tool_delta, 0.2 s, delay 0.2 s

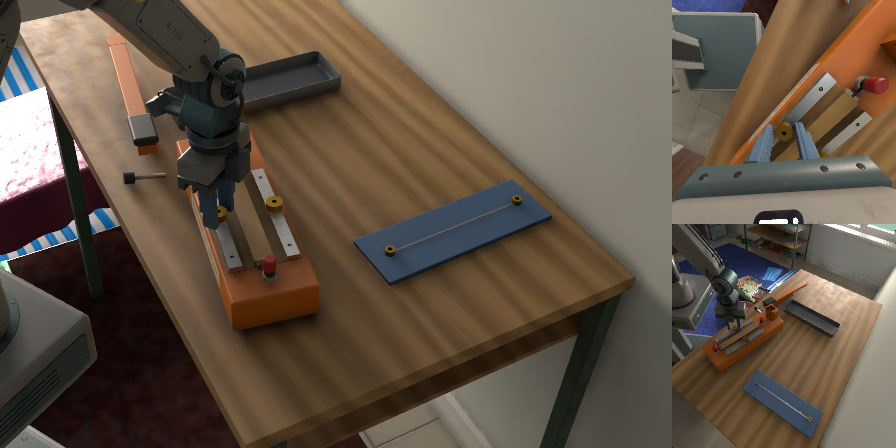R -130 822 916, 0 100 0, 43 0 90, 31. Base. Camera 909, 3 68 74, 100 -4 0

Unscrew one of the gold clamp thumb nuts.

R501500500500500566500
